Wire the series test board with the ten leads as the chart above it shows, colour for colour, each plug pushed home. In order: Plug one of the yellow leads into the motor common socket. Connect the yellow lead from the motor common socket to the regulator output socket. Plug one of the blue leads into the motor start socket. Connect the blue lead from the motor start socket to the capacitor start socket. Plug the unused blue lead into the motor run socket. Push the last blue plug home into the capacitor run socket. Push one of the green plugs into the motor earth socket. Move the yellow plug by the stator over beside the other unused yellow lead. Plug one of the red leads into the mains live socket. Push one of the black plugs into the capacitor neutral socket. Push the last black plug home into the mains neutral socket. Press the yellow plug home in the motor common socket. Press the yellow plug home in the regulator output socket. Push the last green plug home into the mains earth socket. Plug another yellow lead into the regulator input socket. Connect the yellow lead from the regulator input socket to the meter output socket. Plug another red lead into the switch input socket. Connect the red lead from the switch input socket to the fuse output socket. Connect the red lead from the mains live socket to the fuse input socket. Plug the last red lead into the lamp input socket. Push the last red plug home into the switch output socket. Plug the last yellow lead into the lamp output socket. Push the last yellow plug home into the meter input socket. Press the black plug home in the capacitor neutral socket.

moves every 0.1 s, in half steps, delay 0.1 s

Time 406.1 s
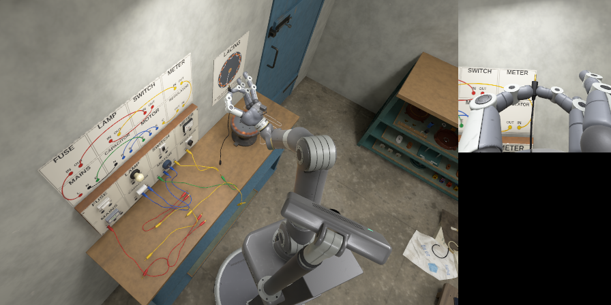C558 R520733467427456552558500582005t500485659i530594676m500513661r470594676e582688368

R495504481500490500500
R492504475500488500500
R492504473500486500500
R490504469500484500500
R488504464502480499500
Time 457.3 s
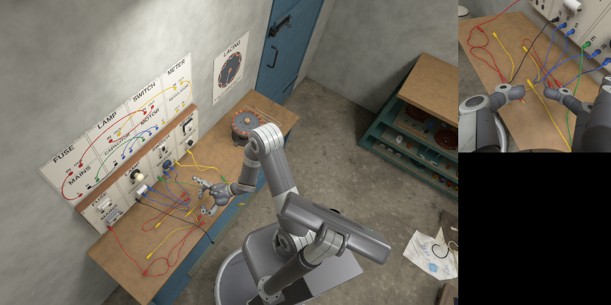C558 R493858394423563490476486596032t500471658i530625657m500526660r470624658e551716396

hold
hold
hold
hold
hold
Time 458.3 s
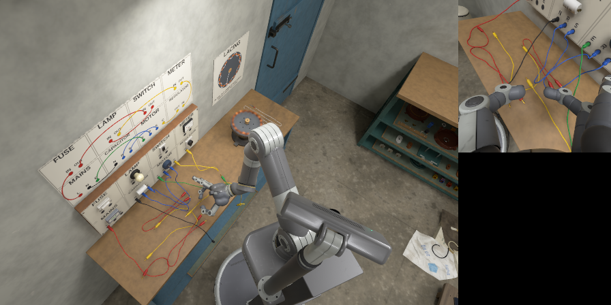C558 R493858394423563490476486596032t500471658i530625657m500526660r470624658e551716396

hold
hold
hold
hold
hold
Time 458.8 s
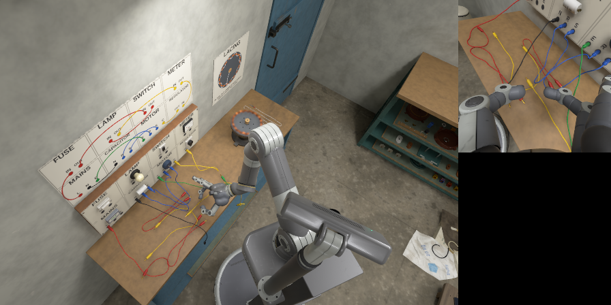C558 R493858394423563490476486596032t500471658i530625657m500526660r470624658e551716396

hold
hold
hold
hold
hold
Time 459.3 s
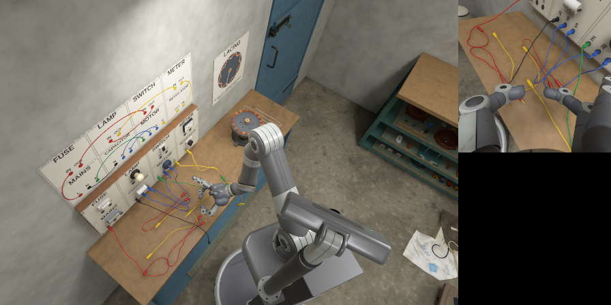C558 R493858394423563490476486596032t500471658i530625657m500526660r470624658e551716396

hold
hold
hold
R492498497500504500500t500498500m500502500
R484496491502508499500
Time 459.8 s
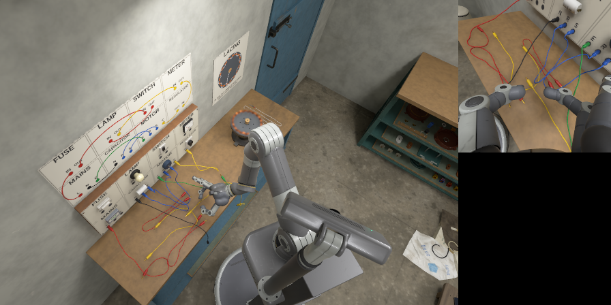C558 R492858394423563491477486596032t500471658i530625657m500526660r470624658e551716396

R469494482502514499500
R456492476503522501500
R449494473504526500500
R445496470504530500500e445498457
R445500470504530500500e439504453
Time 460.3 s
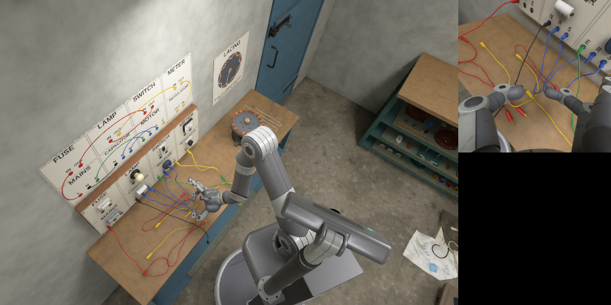C558 R482857389423563506495484599036t500470658i530625657m500528660r470624658e544715391

R448506471506530500500e437510454
R453512473506530500500e436518456
R456516476504528499500e438522456
R462522480504524499500
R469526482504518500500
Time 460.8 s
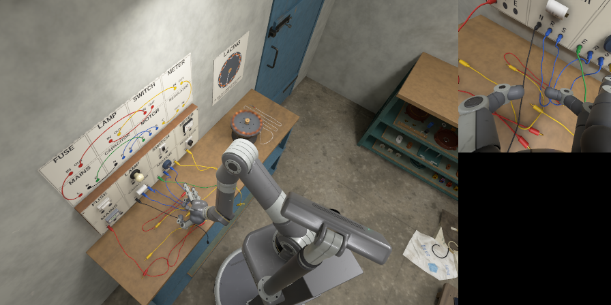C558 R468860382428563529521481596036t500469658i530625657m500528660r470624658e528718379

R480530488503512501500
R489536494500506500500
R495538498
R497538499
R499538498
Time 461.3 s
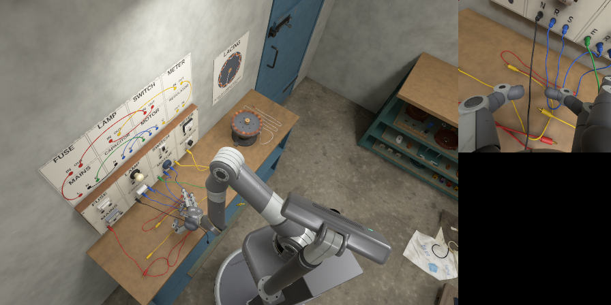C558 R464869380431563535528479594036t500469658i530625657m500528660r470624658e518728376

R500536500
R500536500
R502536499
R502534499e484536502
R501530502
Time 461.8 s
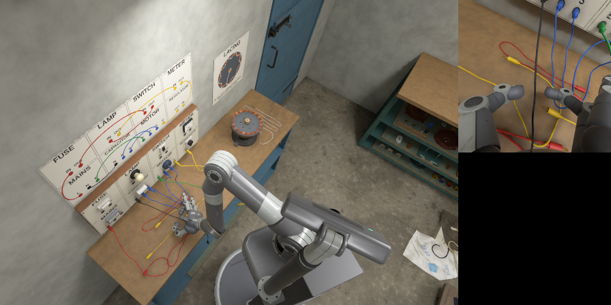C558 R464880380431563535528479594036t500469658i530625657m500528660r470624658e513739379

R500520500
R500512500
hold
R502502499
hold
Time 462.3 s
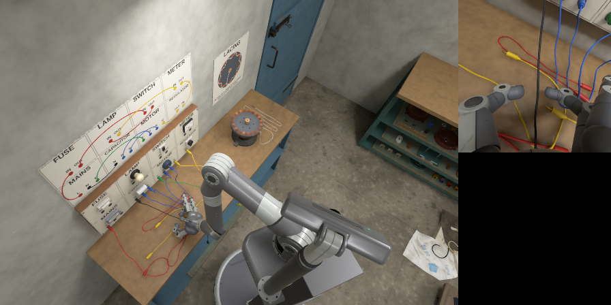C558 R464884380430563535528479594036t500469658i530625657m500528660r470624658e511744380

hold
R500500500
hold
Rt500505500m500496500
Rt500506500m500495500
Rm500495500
Rm500495500
Rt500502500m500495500
Rt500502500m500495500
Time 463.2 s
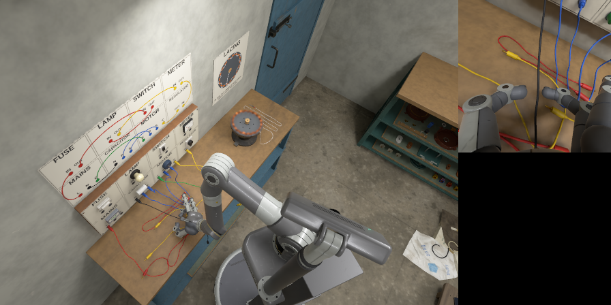C558 R464884380431563535528479594025t500475658i530625657m500523660r470624658e511745380

Rt500503500m500495500
Rt500504500m500495500
Rt500504500m500495500
Rt500504500m500495500
Rt500504499m500495500
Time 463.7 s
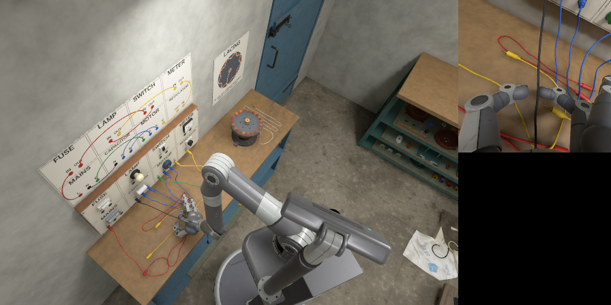C558 R464884380431563535528479594014t500479658i530625657m500515660r470624658e511744380

Rt500505499m500495500
Rt500505500m500495500
Rt500504500m500496500
Rt500505500
Rt500505500
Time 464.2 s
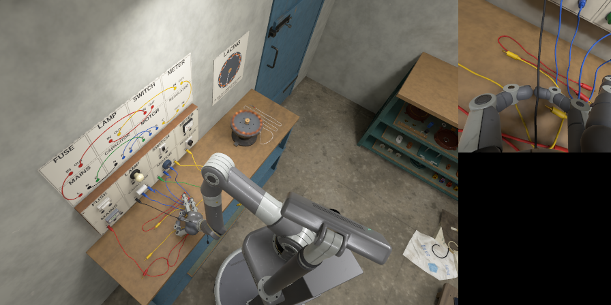C558 R464884380431563535528479594000t500485658i530625657m500508660r470624658e511744380

Rt500505500
Rt500501498m500497498r500501499
Rt500501498i500497503m500495498r500498502
Rt500501498i500495504r500496503
Ri500494505m500496498r500495504
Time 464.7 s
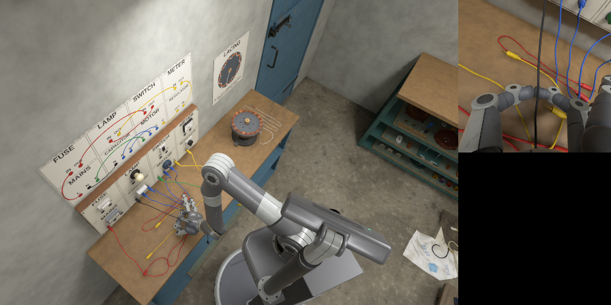C558 R464884380431563535528479594000t500487658i530623658m500507660r470622659e511744380

R500498500i500495504
R502492499i500494505
R504486499498502501500i500494504r500502498
R506474498496502501500i500496503
R505462496496500501500i500498501m500498498
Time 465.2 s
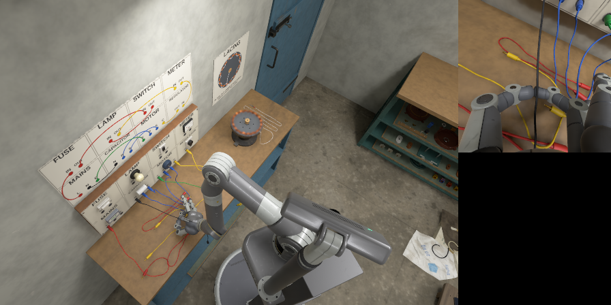C558 R465882380431563535529480594000t500487658i530614666m500507660r470613667e511743380

R509454494494500502500t500504498i500498501m500493496
R509450494494500502500t500510494i500497502m500484490r500505497
R509448494494500500500t500515490i500494504m500476483r500502498
R507446497494500500500i500492505r500499501
R507446497494502500500i500492505r500493504
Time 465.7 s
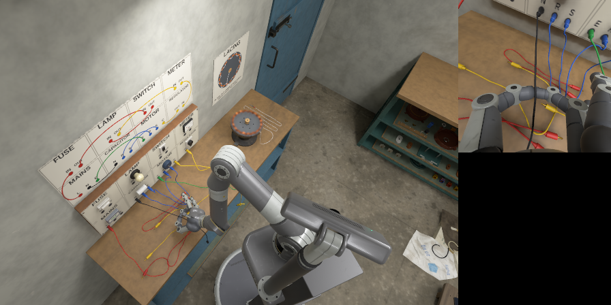C558 R467868378430564531529486595000t500488657i530609669m500505659r470614666e519729379

R506444498494502500500t500514491i500493504r500492505e537438475
R506444500496502500500i500494503r500493504
R508444499496504500500i500495502r500492504
R508444499494504500500i500496502r500493504
R506444500494502500500i500496502r500493504
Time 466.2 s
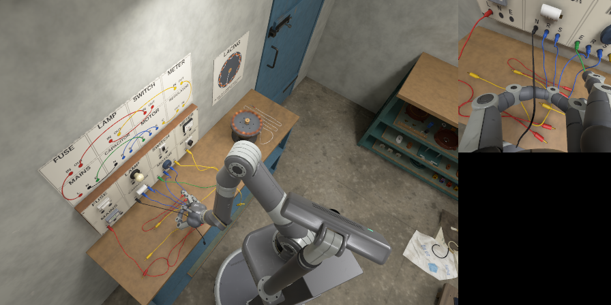C558 R469853378431566530532491594000t500489657i530598675m500505659r470602673e530712373

R503444503496500500500r500494503
R500446506496500501500r500497501
R500448506r500498500
R498448507497500503500i500499500r500498500
R497448510495500504500
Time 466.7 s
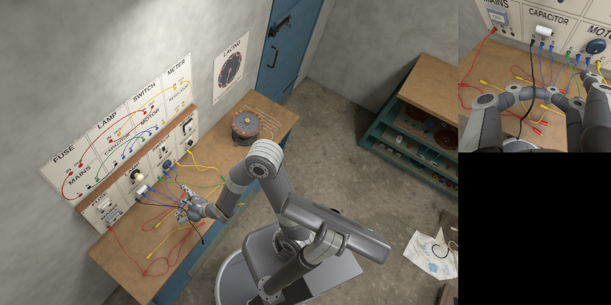C558 R469838379430566528533495594000t500489657i530595676m500505659r470595676e544699366

R497448510497500503500
R497448510497498503500
R500450511497498503500
R501454519498498505500
R501460525498494507500
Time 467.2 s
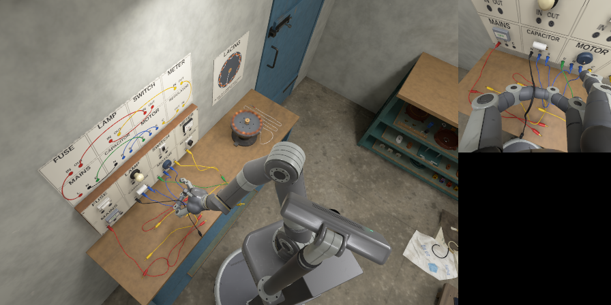C558 R468824382428565525532499595000t500489657i530594676m500505659r470594676e558690359

R505466535500492506500
R509472539500490506500
R512476542502488506500
R513480544502486506500
R518490545501484508500
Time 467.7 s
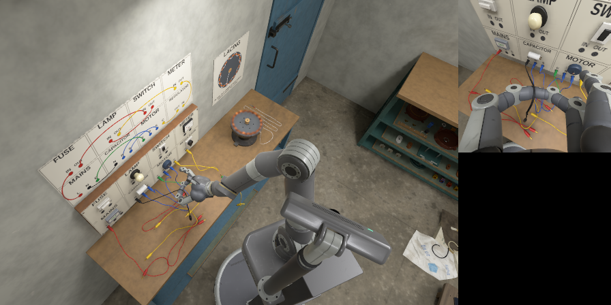C558 R470816392423561519524499597000t500488657i530594676m500505659r470594676e568688360

R523502542501482508500
R531512540500480506500e519518553
R532518539498480507500
R534522536498478507500
R534524536500478506500
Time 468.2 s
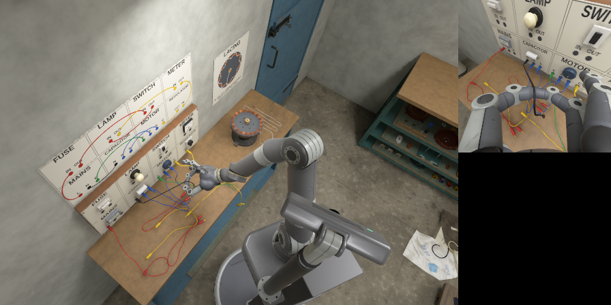C558 R476818403417556505506500600000t500488657i530594676m500505659r470594676e573692373

R537524533500480504500
R534524525499480503500
R531526518499482503500
R530528512499484503500
R529528508498484501500
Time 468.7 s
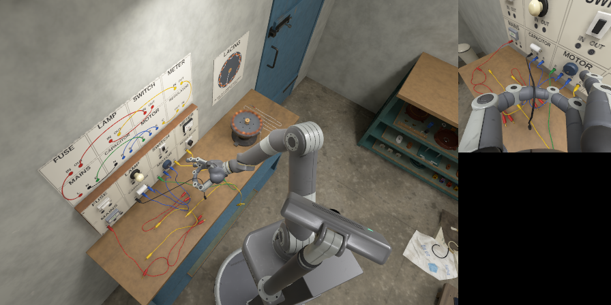C558 R484825410416553490488500599000t500489657i530594676m500505659r470594676e578700388

R528528506500484500500
R528528506500484500500
R527528509500484500500
R524526508500486500500
R524524506500486500500
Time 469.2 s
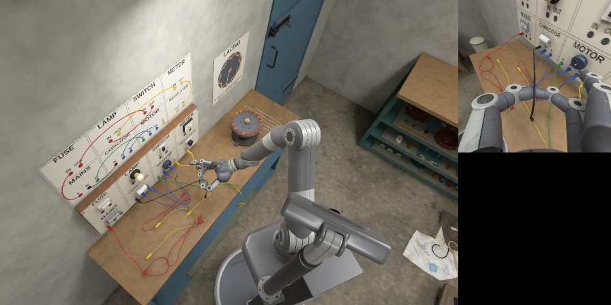C558 R492833411418553477473500596000t500489657i530594676m500505659r470594676e580707397

R519520503500488500500
R516518502499490498500
R514516503499492498500
R512514502500492500500
R510512503500494500500
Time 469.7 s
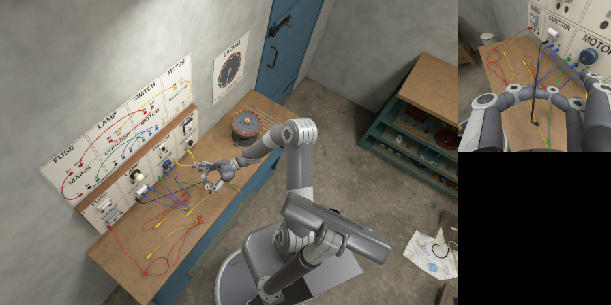C558 R496839412421553469463500593000t500489657i530594676m500505659r470594676e580712403

R509510501500494500500
R507508502
R503504501500498500500
R503502501
hold
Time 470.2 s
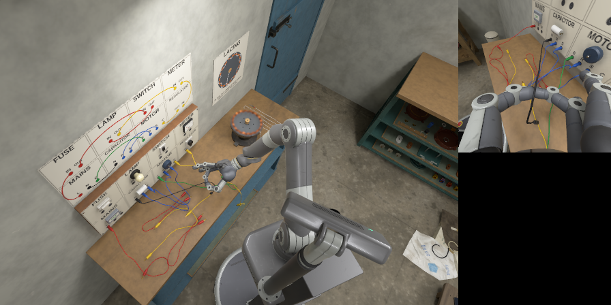C558 R498841413422553466460500592000t500489657i530594676m500505659r470594676e580715405

hold
hold
hold
R503502497
R507504495
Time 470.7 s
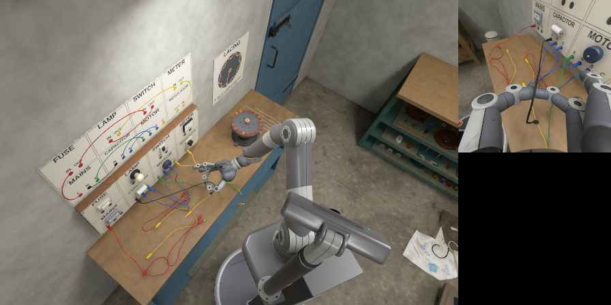C558 R498841412422553466460500592000t500489657i530594676m500505659r470594676e580715405

R510508494
R513514490
R515518488
R513520489
R510522492
